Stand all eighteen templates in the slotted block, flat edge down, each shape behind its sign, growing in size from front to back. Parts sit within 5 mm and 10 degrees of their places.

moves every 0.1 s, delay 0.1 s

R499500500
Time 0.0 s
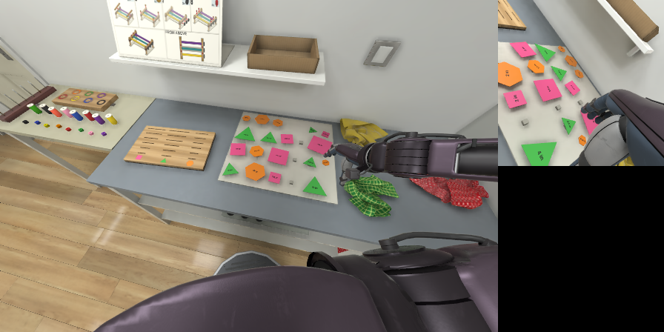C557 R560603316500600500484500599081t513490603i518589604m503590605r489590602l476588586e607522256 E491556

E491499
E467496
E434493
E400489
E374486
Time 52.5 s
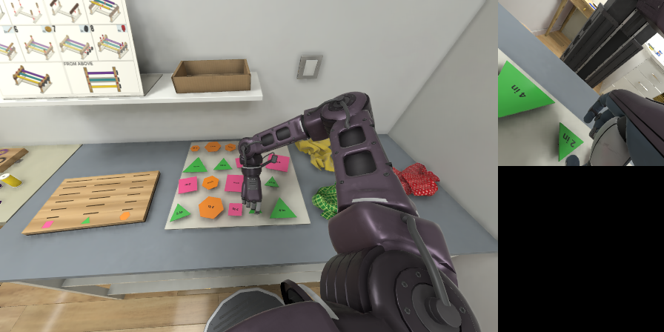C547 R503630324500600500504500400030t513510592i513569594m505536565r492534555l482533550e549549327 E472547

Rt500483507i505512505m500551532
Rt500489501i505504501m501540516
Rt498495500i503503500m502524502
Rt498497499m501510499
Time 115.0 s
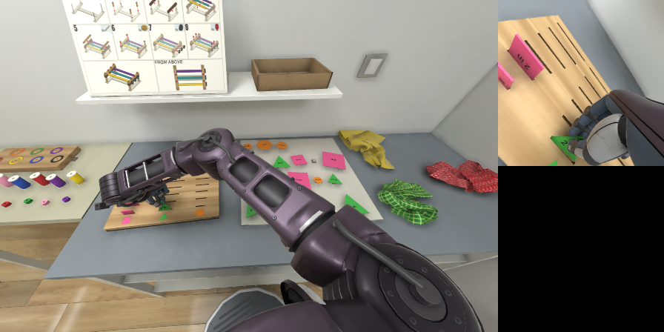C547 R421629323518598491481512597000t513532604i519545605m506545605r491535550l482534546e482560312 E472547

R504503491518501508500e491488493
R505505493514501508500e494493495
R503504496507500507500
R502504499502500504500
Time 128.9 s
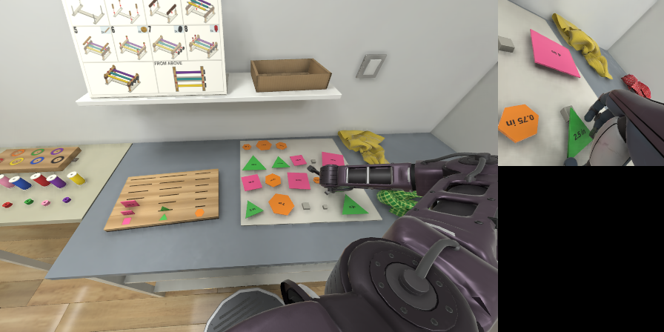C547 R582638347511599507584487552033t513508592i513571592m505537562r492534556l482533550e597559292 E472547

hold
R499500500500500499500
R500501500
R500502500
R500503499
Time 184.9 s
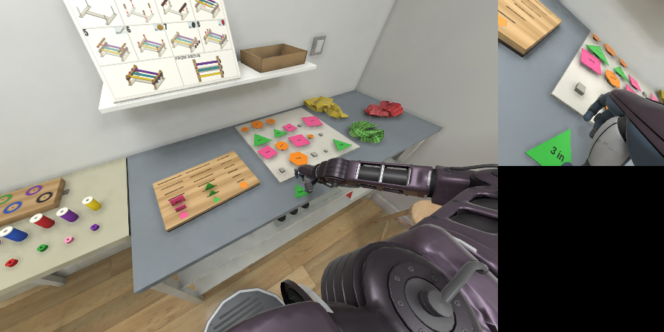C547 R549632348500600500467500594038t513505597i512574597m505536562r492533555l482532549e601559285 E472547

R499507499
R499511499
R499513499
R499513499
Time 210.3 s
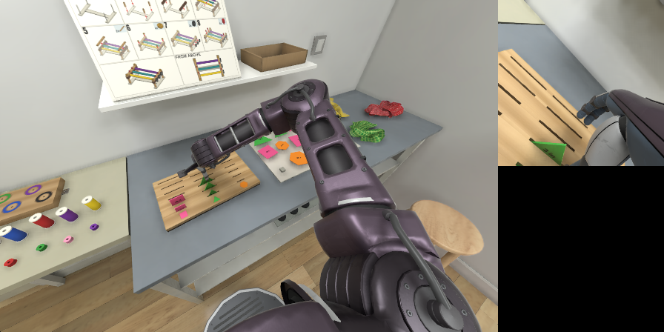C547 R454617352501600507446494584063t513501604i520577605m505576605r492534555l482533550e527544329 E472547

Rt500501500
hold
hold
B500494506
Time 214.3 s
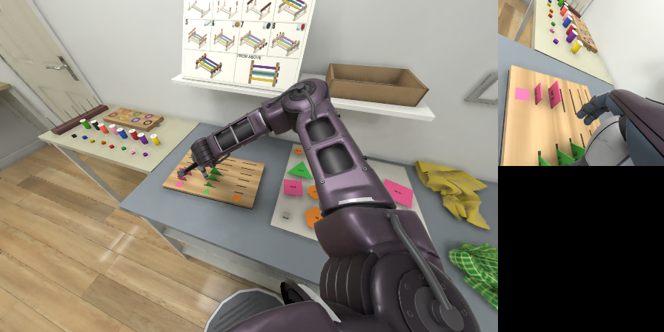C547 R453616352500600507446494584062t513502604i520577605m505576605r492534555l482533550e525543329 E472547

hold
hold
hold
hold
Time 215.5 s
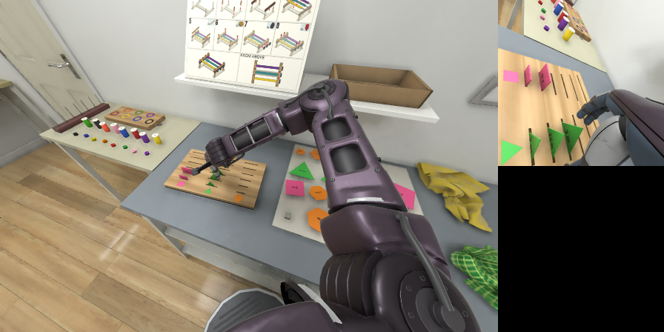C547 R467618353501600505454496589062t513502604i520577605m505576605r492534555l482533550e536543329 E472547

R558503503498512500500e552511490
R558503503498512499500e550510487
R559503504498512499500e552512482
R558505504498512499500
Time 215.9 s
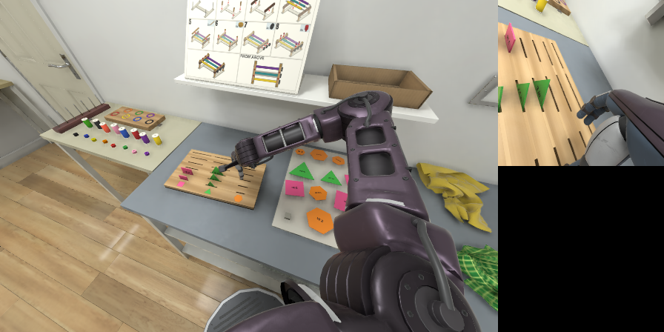C547 R490620355502600502469498595062t513502604i520577605m505576605r492534555l482533550e556547325 E472547

R559504504498512500500
R558502504498511500500
R558503504497512500500
R558504504497512500500
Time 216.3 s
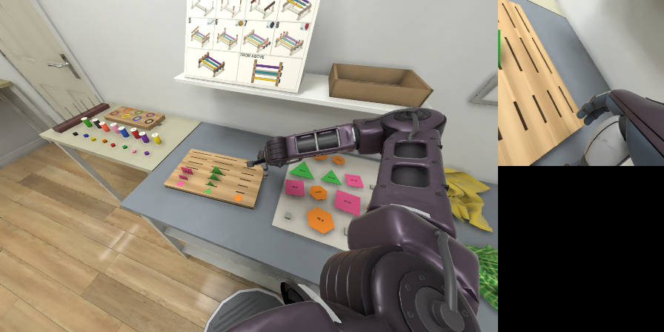C547 R514620357502600499485501599062t513502604i520577605m505576605r492534555l482533550e575551316 E472547

R558504504498512500500
R559503504498512500500
R559503504498512500500
R558503505498512500500
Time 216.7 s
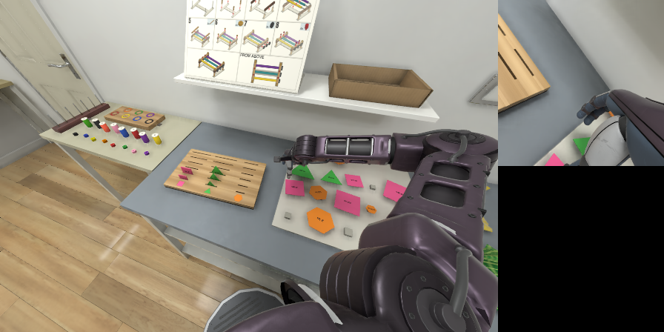C547 R538622358501600495502505600062t513502604i520577605m505576605r492534555l482533550e589554303 E472547

R557503505498511500500
R558504505498512500500
R558507504498512500500
R557509504499512500500
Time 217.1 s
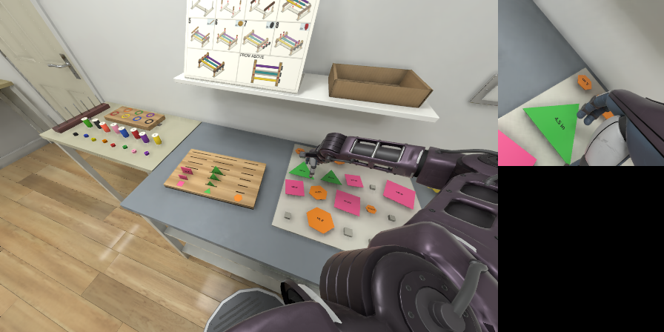C547 R561624361499600492518508598062t513502604i520577605m505576605r492534555l482533550e597558291 E472547

R551511503499510500500
R544512503499509500500
R532511503499507500500
R522509502499505500500
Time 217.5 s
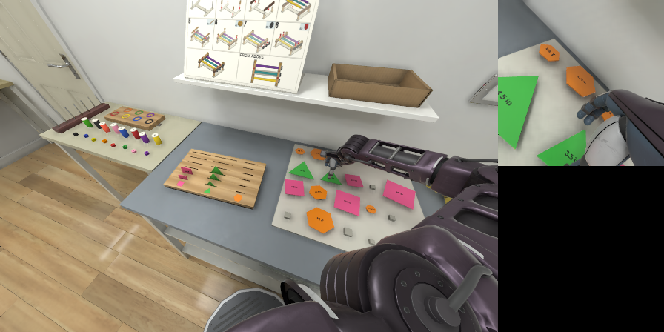C547 R580628362497599490531510595062t513502604i520577605m505576605r492534555l482533550e600559286 E472547

R510505501
hold
hold
hold
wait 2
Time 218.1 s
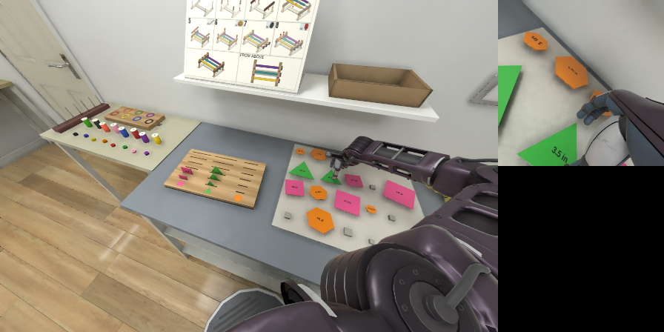C547 R585630363496599490533511594062t513502604i520577605m505576605r492534555l482533550e600559286 E472547

R498500500
hold
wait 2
R498503499
R497508498
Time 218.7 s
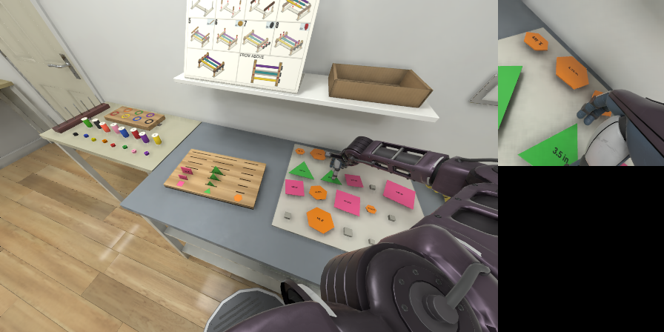C547 R584631363496599490533511594062t513502604i520577605m505576605r492534555l482533550e600559286 E472547

R498510498
R499508499
R499505500
R499504500
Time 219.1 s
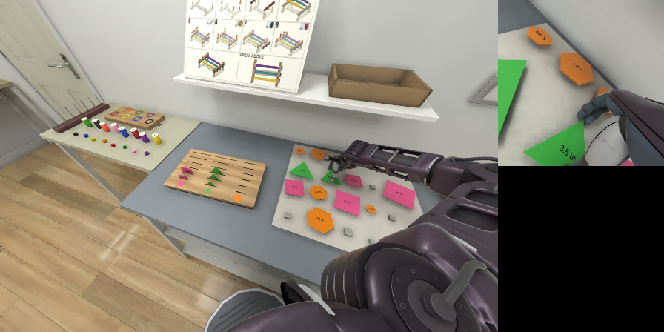C547 R584634362496599490533511594062t513502604i520577605m505576605r492534555l482533550e600559287 E472547

hold
hold
hold
R499499498500499500500t500506500i500494500m500495500
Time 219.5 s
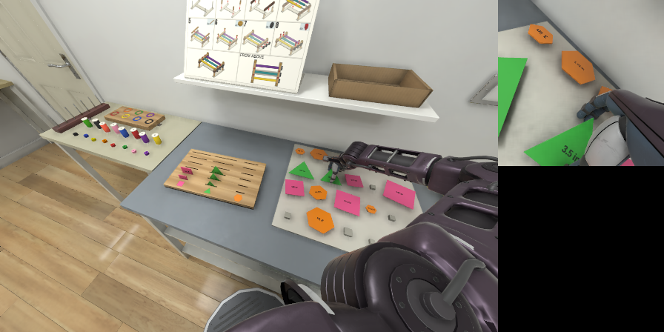C547 R584635362496599490533511594062t513502604i520577605m505576605r492534555l482533550e599559288 E472547

hold
R499499497m500495500
R499500497499500500500t500505500i500497500
R499500497t500508500i500497500m500497499r500500498l500500499
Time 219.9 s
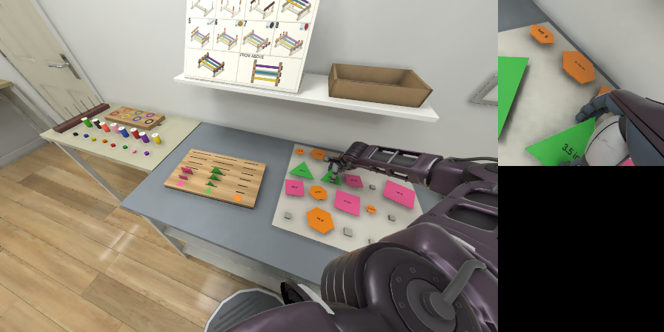C547 R584635362496599490533511594051t513507604i520571605m505571605r492534555l482533550e600559287 E472547

R498500498499500501500t500501500i500500501m500499500r499500500l500500501
R499499500498500501500t500498500i500501500r500500501
R500499503r500500501l500500501
R501499505498500500500
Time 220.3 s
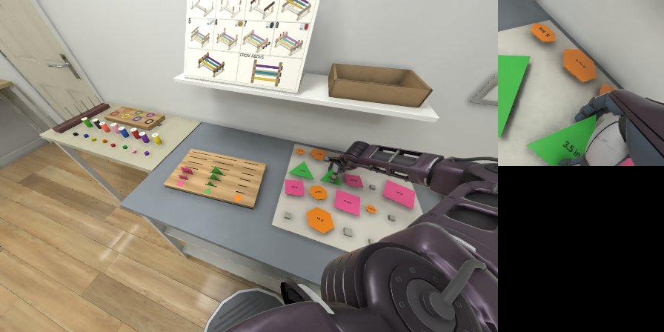C547 R584635361495599487532514594049t513509604i520570605m505570605r492534556l482533550e600559287 E472547

R501499505
R501499505
R501500505t500501500
hold
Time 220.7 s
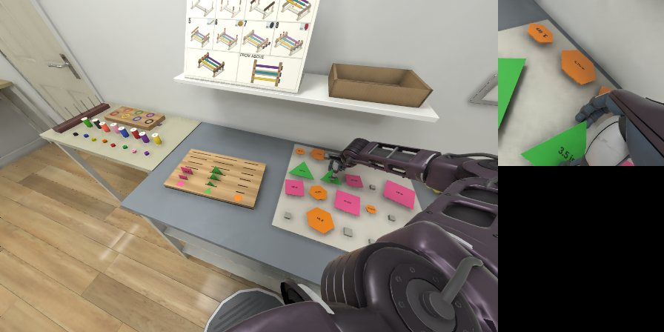C547 R585635363495599486533515593051t513507604i520571605m505570605r492534556l482533550e599558289 E472547

R500500501500500500500t500502500
hold
Rt500503500
hold
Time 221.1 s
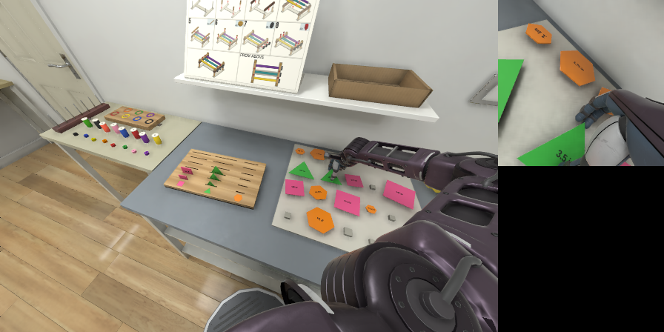C547 R585635364495599486532515593051t513506604i520571605m505570605r492534556l482533550e598558290 E472547

Rt500504500
hold
R498501498
R498501496499501500500
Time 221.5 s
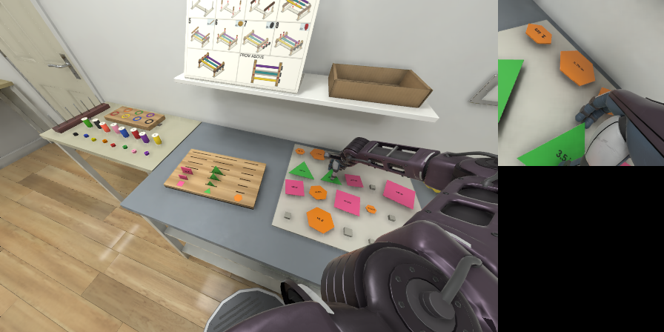C547 R585635364495599486532515593050t513507604i520571605m505570605r492534556l482533550e598558290 E472547

R498501494
R497501494501500500500
R497501495t500501501
R498500496502500499500
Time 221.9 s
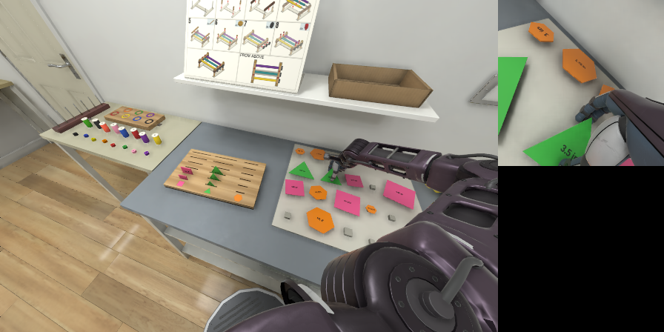C547 R584635362495599486533515593048t512510604i520571605m505570605r492534556l482533550e599558289 E472547

R498500497t500500501
hold
hold
Rt501499499
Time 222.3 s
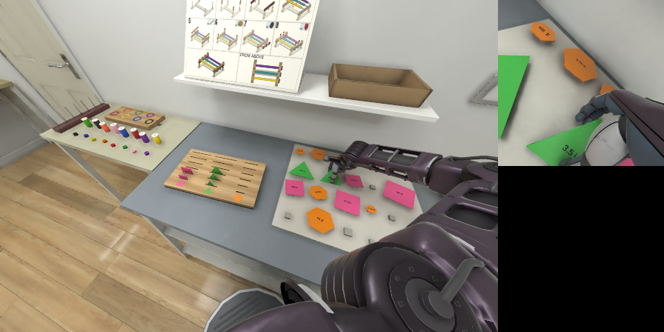C547 R584635361495599487533514593048t512509605i520571605m505570605r492534556l482533550e599558288 E472547

Rt500499499
hold
R500499502499500500500t500499500
R501499503498500501500t500505500i500494500m500495500
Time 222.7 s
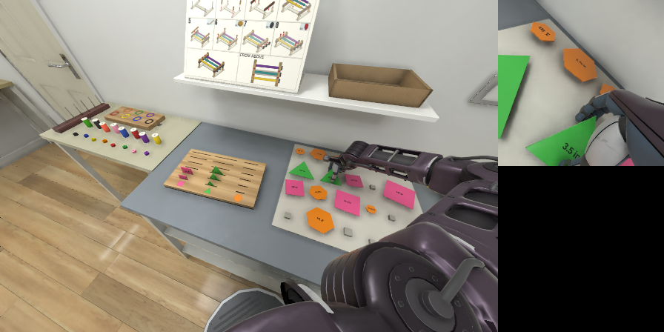C547 R584635361495599487533514593049t512508604i520571605m505570605r492534556l482533550e599558288 E472547

R500499502
R499499500499499500500t501500500m500495500
R499499499498499500500t500501500
R499500500497500501500t500506499i500498500m500498499r500500499l500500499
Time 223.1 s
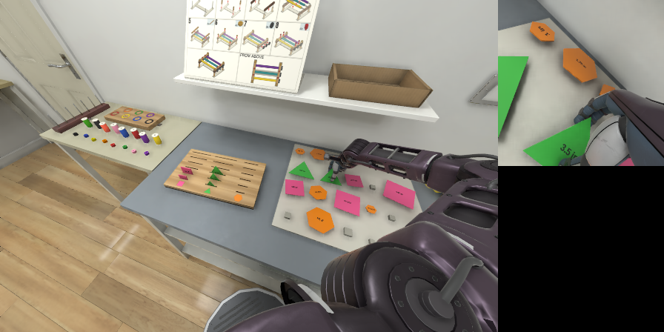C547 R584635362495599485532516593043t513510605i520565605m505565605r492534556l482533550e599558289 E472547

R499500501496500501500t500512499i499496500m500496499r500500498l500500498
R500500502497500501500t501517497i499493499m500493498r500500497
R501499502497500501500t501515498i499493499m500493499l501500498
R500500502497500501500t501514498i500493499m500494499r500500498l501501498
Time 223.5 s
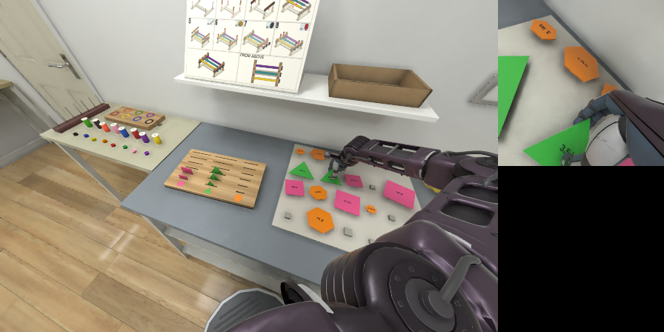C547 R584634362493598480532521592030t513518604i519560605m505560604r492534553l482533548e598558290 E472547

R500501502t501509499m500496500r500500498
Rt501505499i500497500m500498500r500500498l500500498
Rt501503500m500499501r500500498l500500498
Rt500502500i500499501m500500501r500500498
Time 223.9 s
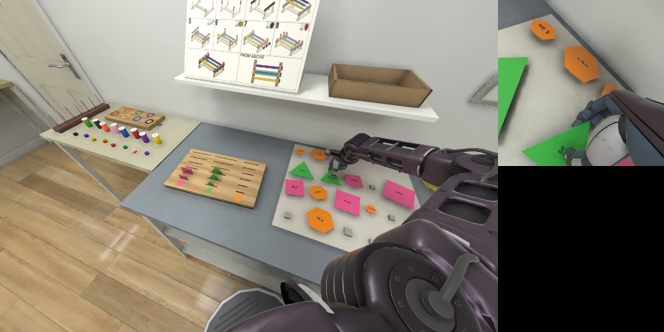C547 R584634363492597477532524592021t513522603i519556604m505556604r492534551l482533546e597558292 E472547

Rt500501500r500501499l500501499
R500502500499500500500t501506499i500497499m500498499
R500501500498500501500t501512497i499494498m500495498r500501499
R500501501495501502500t501513497m500495498l500501499
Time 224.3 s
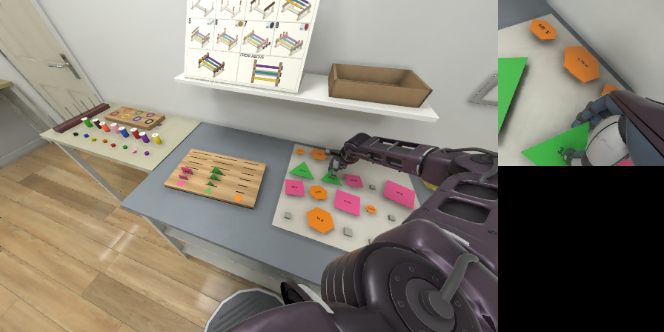C547 R584634363492597476532525592021t513521604i520555605m505555604r492534550l482534545e597558292 E472547

R500501503493501502500t501513497i499495499m500495499r500501498
R501502504490500503500t501512497i500495499l500501498
R502502504488500504500t501508499i500497500m500498500
R501499503490500503500t501502500i501500500m500501501l500499500
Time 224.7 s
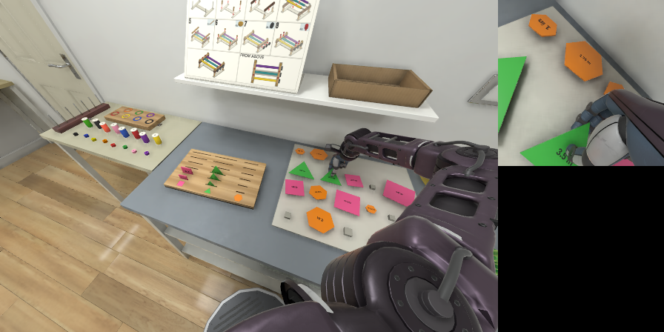C547 R585634364488593466531536588012t512527603i519552604m505551603r492535548l482535543e595557296 E472547

R500494501r500500501l500499502
R498490498t500502500i500498500m500498500r500500502
R498488496t500504499
R496486491503500499500t500505499i499497500m500497499
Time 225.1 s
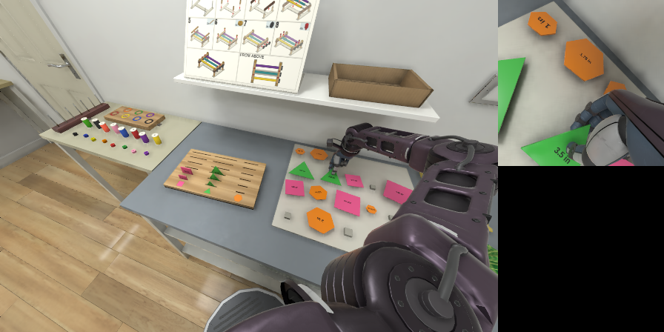C547 R585632363486590460530543585009t513529603i520551604m505551604r492535549l482534545e592557299 E472547

R494485486506500498500t500500502i500498501m500498501r500498506l501498505
R495487487506500498500i500498501m500498501
R497493493t500499502i501497501
Rt500504500i500495500m500496500
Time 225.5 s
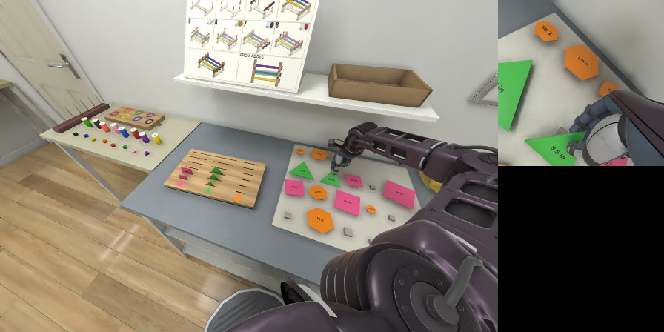C547 R583627360488593466531536588006t513530604i520548605m505548605r492533555l482532549e597557292 E472547

Rt500505500i500495500
Rt500505500i500495500m500496501
Rt500502499i500498499m500500499
Rt501508497i499496498m500497498r500501499l500501499
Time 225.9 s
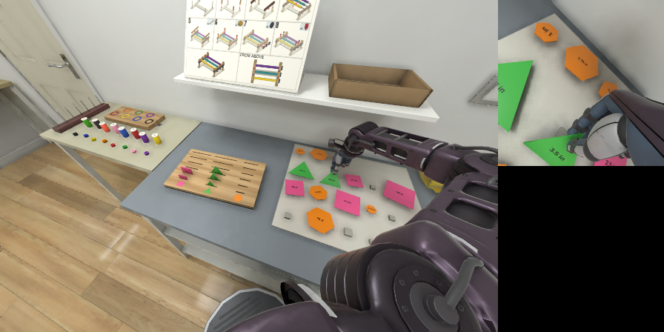C547 R583627360488593465531537588001t513532605i520545606m505545606r492533555l482532550e598557291 E472547

Rt501514494i498494497m500495496r500500498l500500498
Rt502516494i498493497m499494497r500500497
Rl501500498
Ri498492497m499493497r500500498l501501498
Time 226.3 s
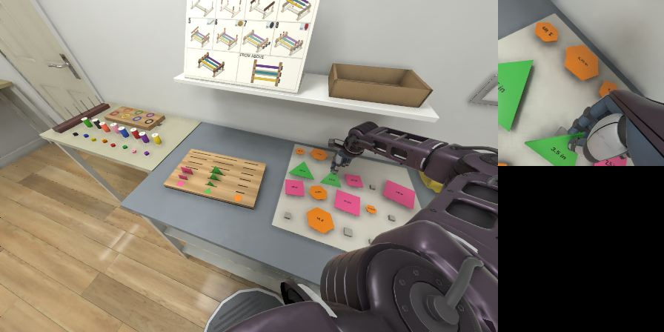C547 R583627360488593465531537588000t513534604i520544605m505545605r492534553l482532548e598557291 E472547

Rr500500498
R498496495503500499500r500500498l500500498
R495490488506500498500
R495483487509500497500r500500498l500500498
R497478492510500497500
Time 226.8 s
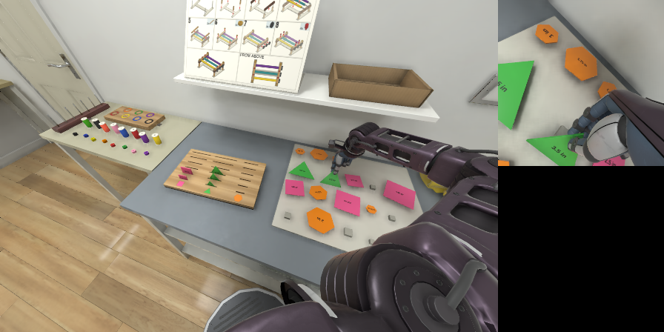C547 R583625358489594469531533589000t513534604i520544606m505545605r492533551l483533546e599558288 E472547

R499481497507500497500
R499490499m500494497r499501498l500501499
R498497500501500500500
hold
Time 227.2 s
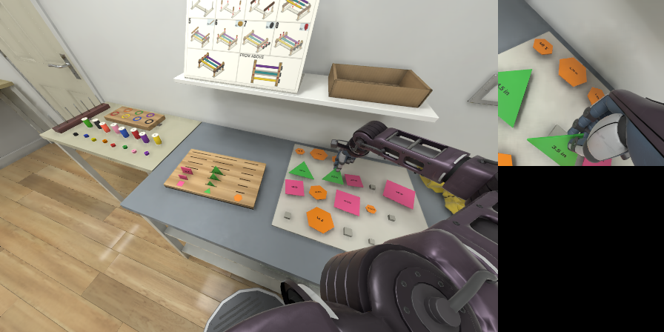C547 R582619356493597478532523592000t513534604i520544606m505545605r492534549l482533544e602558282 E472547

hold
hold
R498500500
R492499501t501511496i498494498m499496498r500501499l500501499
R483499503499500499500t501509497i499495498
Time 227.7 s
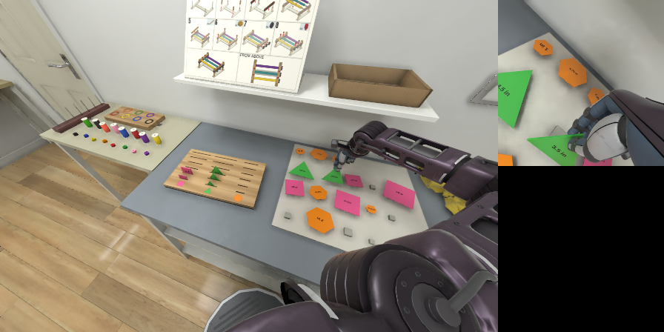C547 R582619356492597479532523592000t513534604i520544605m506545605r491534548l482534544e602558282 E472547

R470499506t501508497m499497498
R459499509498499500500t501507498i499496498m500498499r500501500
R449499511498499500500t501506498r500501501l500500501
R445500512498499500500i499497499r500500501
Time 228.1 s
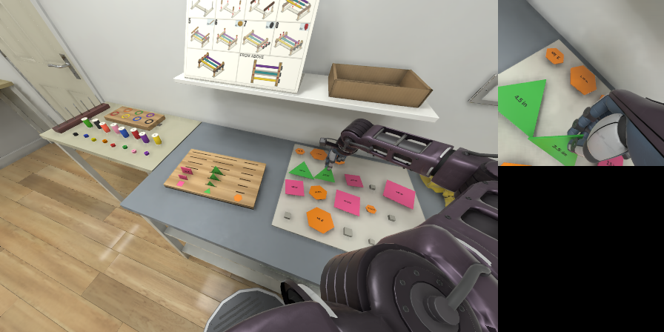C547 R572619358493597477532524592000t513533604i520544605m505545605r491535547l482535543e599557288 E472547

R443500512498499500500t501506498i500498499r500500502l500499502
R443500512498499500500
R442500512498499500500t501505498l501499501
R443500512m500498499r500499501l501500501
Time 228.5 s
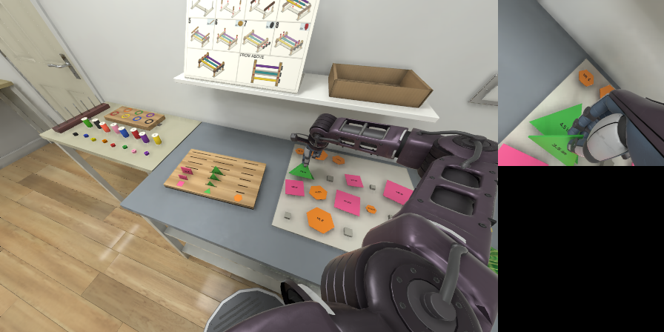C547 R550619363493596474531527591000t513533605i520544605m505545605r492536549l481534544e590555303 E472547

R443500511499499500500
R444500511498499500500l500500501
R443499511498498500500t501505499r500500501
R443500511
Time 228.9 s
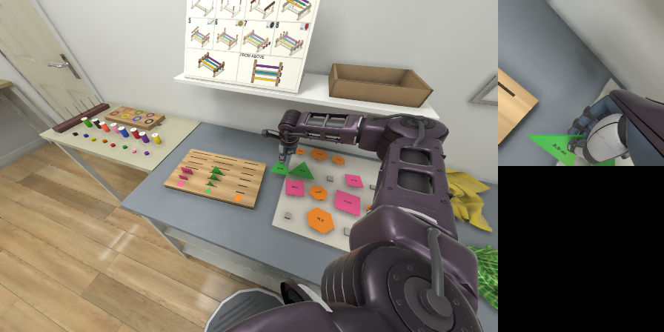C547 R528619368494596472530529591000t513532604i520544605m505545605r492535550l482534545e575554316 E472547

R444500511499499500500
R444500512498499500500
R443499512
R444500511499499499500
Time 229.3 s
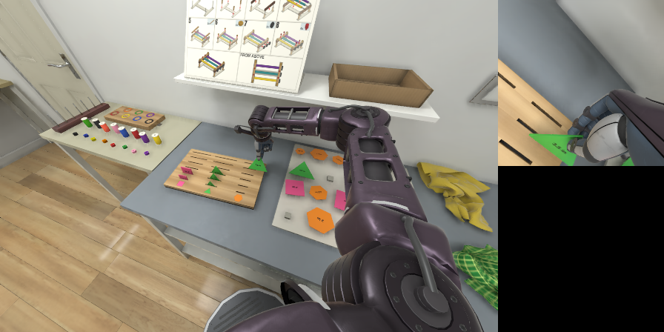C547 R505619373495595469528531591000t513532605i520544605m505545605r492535551l482534546e555555326 E472547

R443500510499499500500
R445500511499499500500
R449501510499499500500
R457502509
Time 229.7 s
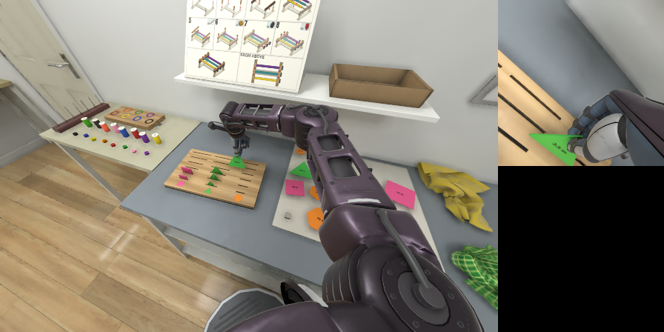C547 R483619377496594466527534590000t513532605i520544605m505545605r492535551l482534546e532557330 E472547

R468502506500500500500e452491494
R479503503500500500500
R490499502
hold
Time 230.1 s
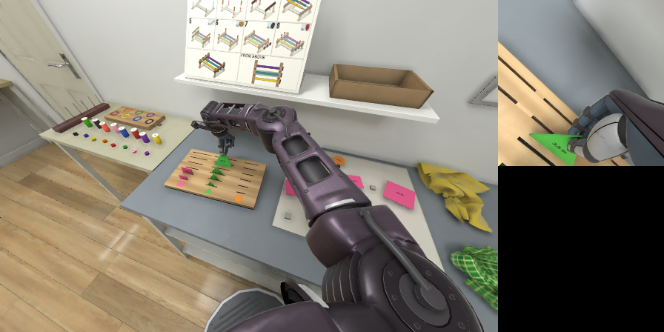C547 R469621380496594465527534590000t513532605i520544605m505545605r492535551l482534546e513556327 E472547

hold
hold
hold
hold
hold
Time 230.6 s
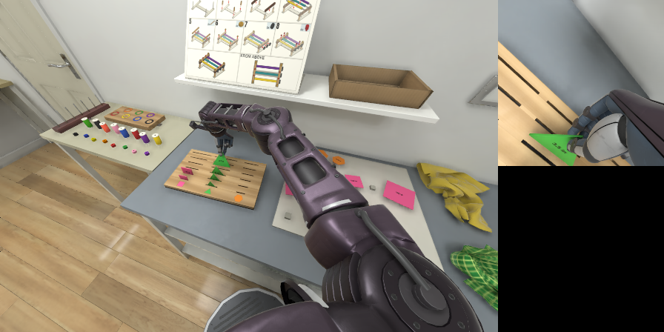C547 R468621380496594465527534590000t513532605i520544605m505545605r492535551l482534546e512557327 E472547

R501499499
hold
R501499498
hold
hold
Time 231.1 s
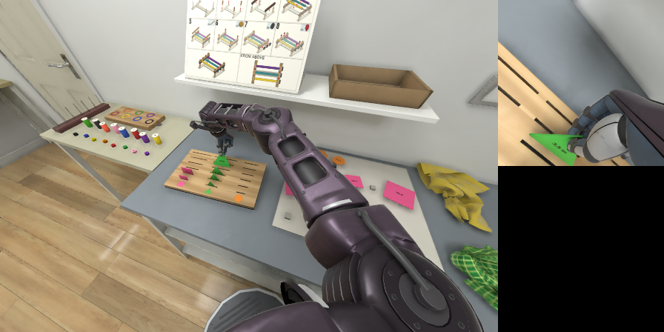C547 R469621380496594465527534590000t513532605i520544605m505545605r492535551l482534546e512557327 E472547

hold
R499500499495500500500
R498500500490500499500
R497502499488500500500
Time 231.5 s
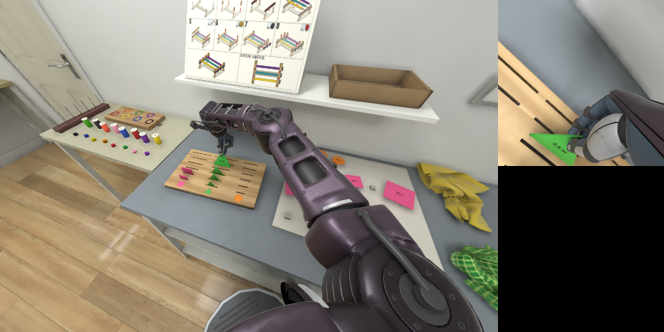C547 R469621380496593463527536589000t513532605i520544605m505545605r492535551l482534546e511557327 E472547

R497502497492500500500
R499503496
R501502498
R501502499501500500500e504502503
